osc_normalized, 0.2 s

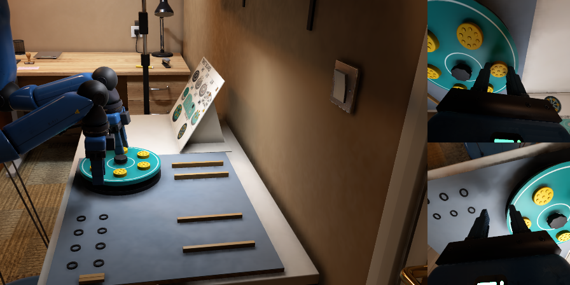R 360 -69 869, 0 0 -100, -1 100 0, 45. L 412 143 856, 17 -4 -98, 25 97 0, 36. Base. Camera 474 -1076 1388, 18 90 -39, 98 -18 4

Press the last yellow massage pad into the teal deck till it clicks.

[0.000, 0.000, 0.000, 0.000, 0.000, 0.000, -0.15, 0.000, 0.000, 0.000, 0.000, 0.000, 0.000, -0.15, 0.000, 0.000, 0.000]
